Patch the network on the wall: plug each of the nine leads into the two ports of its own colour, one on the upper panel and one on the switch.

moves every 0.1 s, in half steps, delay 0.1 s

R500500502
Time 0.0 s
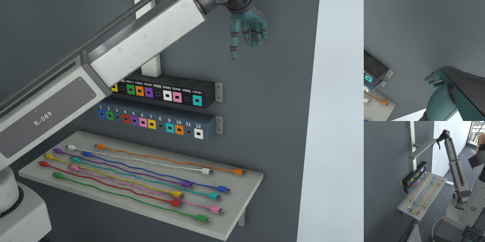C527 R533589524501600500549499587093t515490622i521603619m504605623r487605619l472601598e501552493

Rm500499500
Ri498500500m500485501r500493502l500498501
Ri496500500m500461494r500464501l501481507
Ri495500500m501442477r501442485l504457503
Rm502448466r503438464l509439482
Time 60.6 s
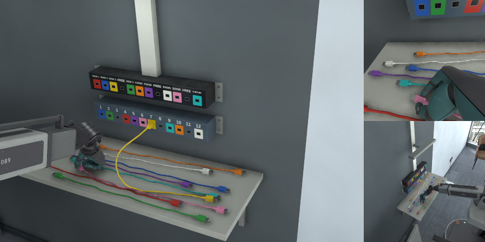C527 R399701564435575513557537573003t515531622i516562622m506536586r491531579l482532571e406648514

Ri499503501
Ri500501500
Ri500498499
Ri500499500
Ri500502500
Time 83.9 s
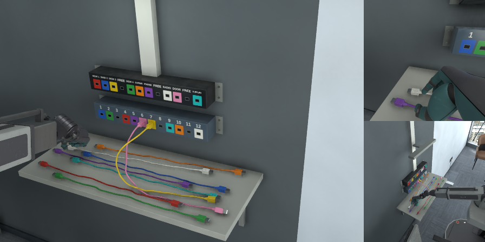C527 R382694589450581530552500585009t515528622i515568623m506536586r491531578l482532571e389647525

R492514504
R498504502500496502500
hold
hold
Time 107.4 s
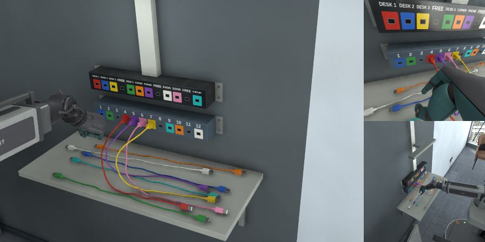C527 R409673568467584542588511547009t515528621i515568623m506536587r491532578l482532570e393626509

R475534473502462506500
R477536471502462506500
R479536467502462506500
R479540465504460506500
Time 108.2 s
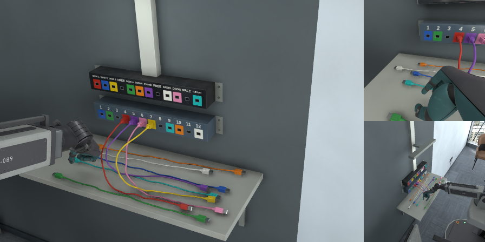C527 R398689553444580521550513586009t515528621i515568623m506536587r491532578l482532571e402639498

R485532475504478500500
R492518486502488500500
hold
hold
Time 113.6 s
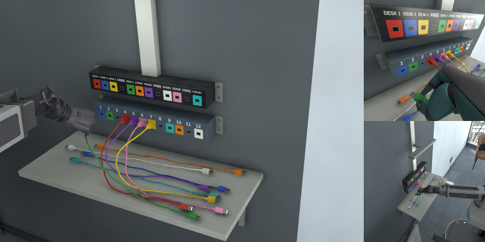C527 R405670577488583555599506513000t516536621i516560622m507533570r492529564l483531557e379626519

R518496511498538496500
R518494509500540496500t505529486i506470487l501500500
R518492509500540496500t505530484i506468485
R520492511500540496500t505532483i507467484
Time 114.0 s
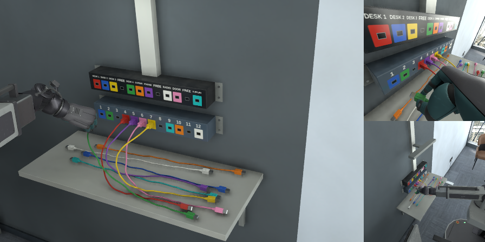C527 R409669579505583555599503486000t516536621i516560622m507533570r492529564l483531557e374626528

R520494513500538496500
R521494519500534496500t505528485i506470486
R523496525500526498500t503521491i504478492m500499499r500500498
R519498523500516500500t502513495i502486496l500500499
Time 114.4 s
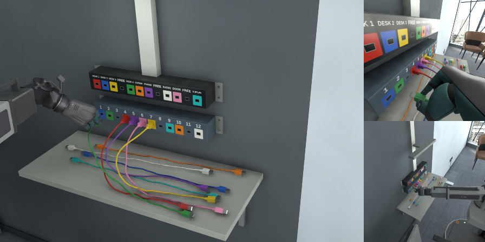C527 R413667582522583552591501460000t516536621i516560622m507533570r492528564l483531556e372626540

Rl501500500
Rl500500501
Rm500501500
hold
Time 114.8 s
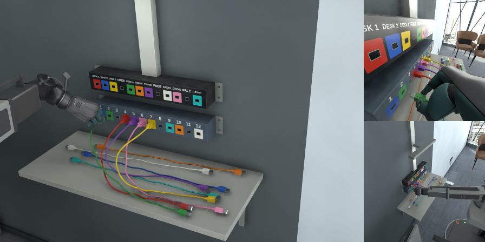C527 R416667585526582550588501453000t516536621i516560622m507532569r492528563l483531555e373626545

hold
R512502514494498498500
R519502525490496498500
R517502525492496498500
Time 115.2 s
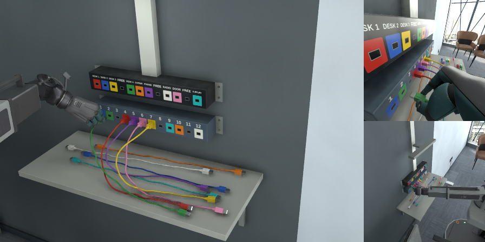C527 R416667585526583549589499454000t516536621i516560622m507533570r492528563l483531556e374626546

R511500516
R508500512
R508500512
hold
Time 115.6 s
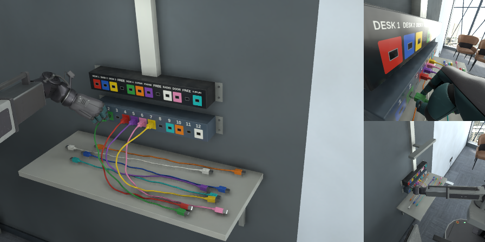C527 R419668589526584547589497455000t516536621i516560622m507533570r492528563l483531556e376626551

hold
Rt504516494i503483495
Rt503514495i502485495
hold
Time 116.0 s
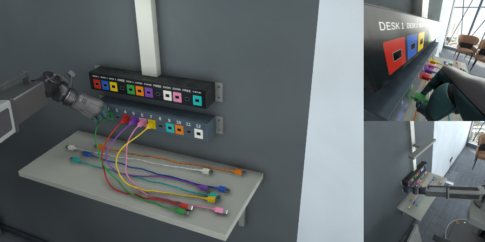C527 R419668590526584547589497455000t516535621i516560622m507533570r492528563l483531556e376626552

Ri502486496
R504500506502508502500
R506500510504518504500
R506502514504522506500t504517493i503482494
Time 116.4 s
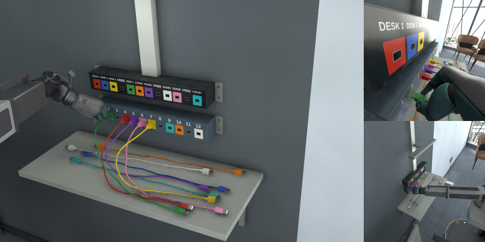C527 R419667590527584547589497454000t516536621i516560622m507533570r492528563l483531556e376626553

R505502516502518506500t505521491i504478492
R507502516502516504500t506524489i505474490
R507502518502516504500t507527487i506470487
R509504520502514504500t508529485i507467485
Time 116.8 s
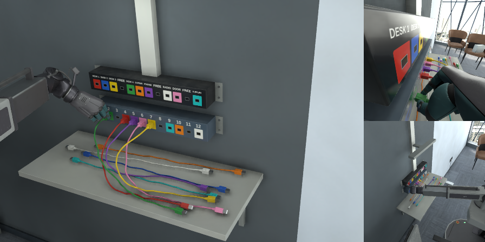C527 R419667592530584544581501442000t514537621i516561622m507533570r492528563l483531556e377625559

R509504522502510502500t509530484i507465484
R507504518502506502500t510528485i508464483
Rt507530483i507465484
hold
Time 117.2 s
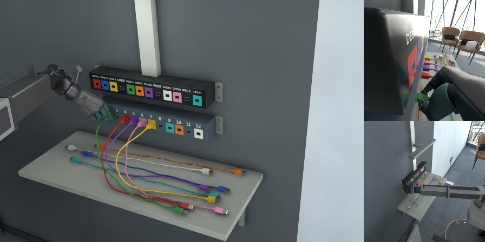C527 R420667594532585543576503435000t512540620i516563622m507533570r492528563l483531556e377625564

hold
hold
hold
R504504500498486496500
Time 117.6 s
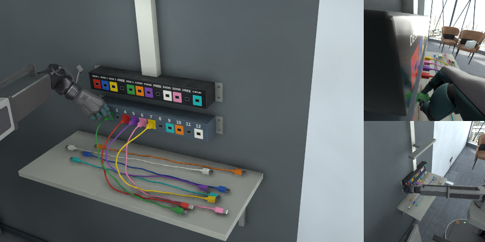C527 R420667594532585542576504435000t510541619i516563622m507533570r492528563l483531556e378625564

R502502492496474494500t507521490i505471490r499500500
R502502490496470494500t502508497i502490498r499500500
R502502492498476496500t498501499i500501500r501500500l501500500
R502500494498486498500t496502498i499502500r501500500l500500499
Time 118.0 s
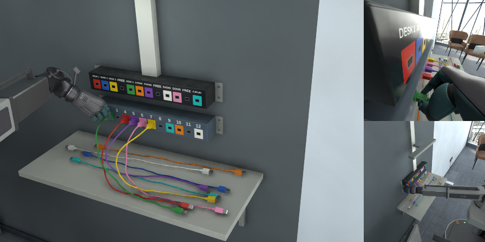C527 R420667593529585545584500446000t513538620i516562622m507533570r492528564l483531556e377626558

R502498494500492498500t496502498i499502500l500500499
R496484486t497502499i499502500l499500500
R491470476500498500500t499500499i500504500l500500501
R483458465498490500500
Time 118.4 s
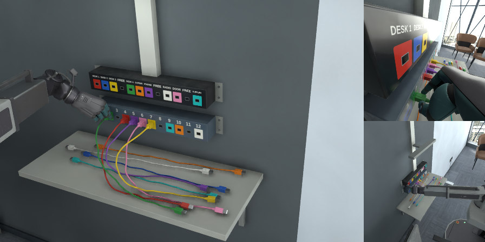C527 R420667592527584547588498453000t510536620i515565623m507533570r493528564l482531555e377625554

R479462463496480500500t501497500i500501500m500500503r499500503l501500503
R481476469496470500500t503492502i500502500m500500507l501499506
R487494482494466498500t504492502i500501500m499502512r499501509l500501510
R490506488494464498500i500501500m500501506r499501506l500500506
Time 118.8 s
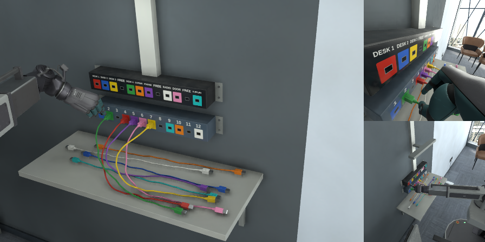C527 R415659585521585548593497464000t511534620i515567623m507533573r492528566l483530558e374619543

R490510490494462500500t502497501m500501503r499501504l500501504
R488510490496462500500t501498501m500501503r500501503l500501502
R486508488496464498500i500499500r500501503l500501502
R484508485494464498500r500501503l500501502
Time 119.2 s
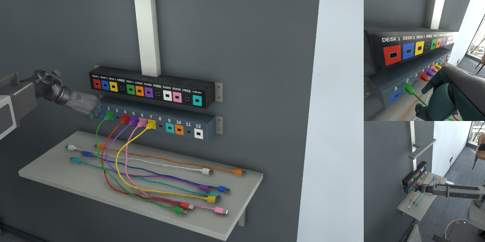C527 R412661583509587548599495491008t514528622i516568623m507534580r492530573l482531565e375620533

R483508483494462500500m500501503r499501503l500501505
R481508481494462500500m500502504
R479508479494464498500r500501502l500501502
R477512477494464498500l500500502
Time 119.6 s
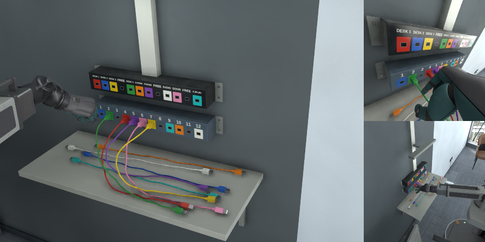C527 R407663579498589546598493518009t514527622i516567623m507535584r491531578l482532569e377620524

R477516477494462500500m500500501
R481522477494462500500
R483526477494462500500
R487534478494462500500
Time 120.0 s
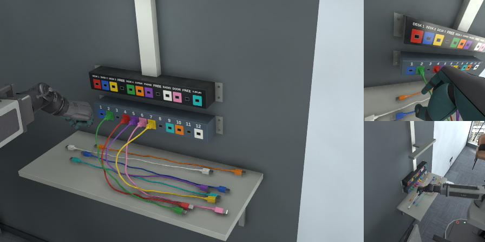C527 R402666574488591540590493543009t514527622i516567623m507536586r492532578l482532570e379622515

R493540480496464500500
R501546484496464498500
R508554492496462500500
R518560509498462502500
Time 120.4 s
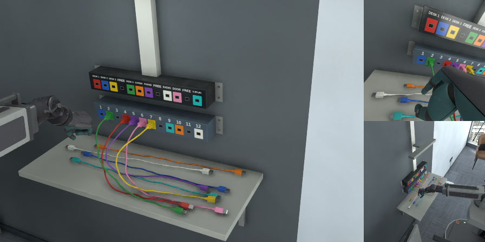C527 R399674570480592532575493566009t514527622i516567623m507536587r492532579l482532571e384628509

R527564527498462504500
R537566543498466508500
R540562553496470510500
R532548547498476508500
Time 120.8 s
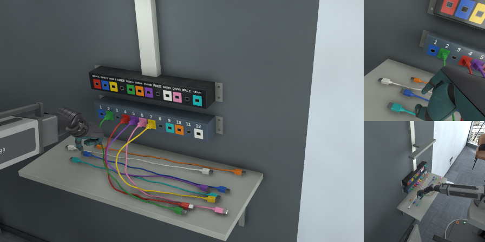C527 R404687574470592524556497583009t514527622i516567623m507536587r492532579l482532571e397638515

R523530535498484506500
R513516516
R506506506
hold
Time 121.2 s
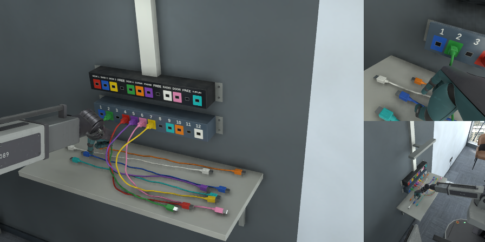C527 R409695582464591518545500589009t514528622i516567623m507536587r492532579l482532571e407644524

Ri499500500m499500501
hold
Ri499501500
R496504504502500506500t501501500i500499500
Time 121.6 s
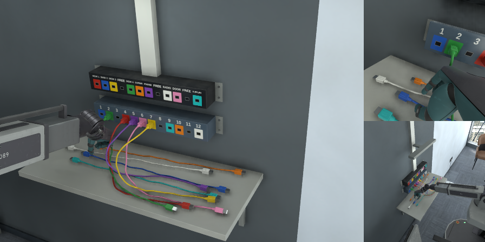C527 R409695582464591519546500589009t514528622i515568623m506536587r492532579l482532571e407645524

R484506509504500512500t501507498i501493499m501500498r500499498l500500499
R475510515507500518500t500502500i500497500m501500499r500500499l500501500
R471514519509502522500t501504499i501495499
R475516517509502520500t501508497i501491498m500499497r500499496l501500498
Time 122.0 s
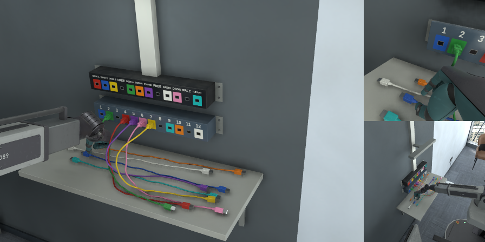C527 R405696583458588522546500589003t515531621i516563622m506536586r492531578l482532570e407647525

R482516513507500516500t500499500i500502500m500500501r499500500l500500501
R488516508506500510500r500500501
R492518506502500506500l500500502
R496520504t500497501
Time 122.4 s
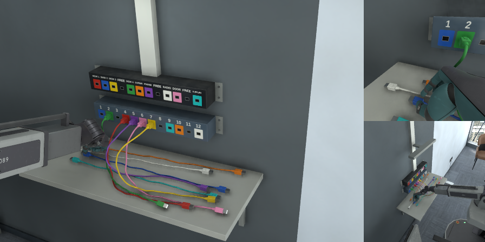C527 R401698586448581527547500588002t515533621i516563622m506536586r491531578l481532570e406653525

R500520502
R500514500
Rm499500500
Ri499502500
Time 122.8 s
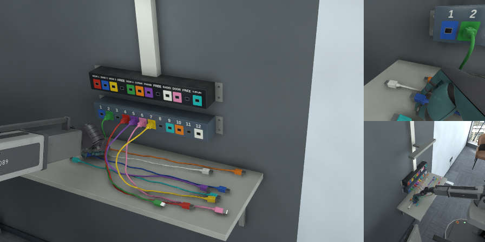C527 R400702587448581527547501588006t516530622i516565622m507536587r492531579l482532571e406656526

Rt499503501
Ri500501500
Rt499504500m501500500
R502504502t499505500
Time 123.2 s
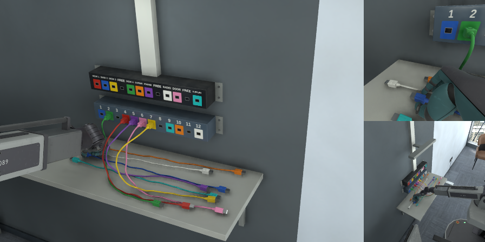C527 R400702586447581527546501589005t516532622i515566622m506536587r492531579l482532571e406656526

Rt499505500
hold
Rt498505500i500505501
Rt498506499
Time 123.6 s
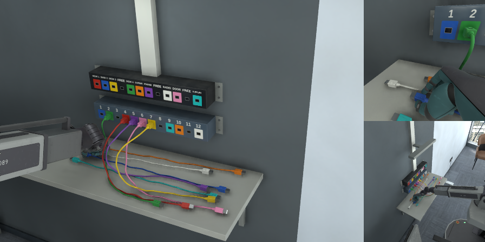C527 R400702586447581527546501589002t517535623i515566622m507536587r492531579l482532571e406656526

Rt498506499
Rt498506499
hold
Rt497504500
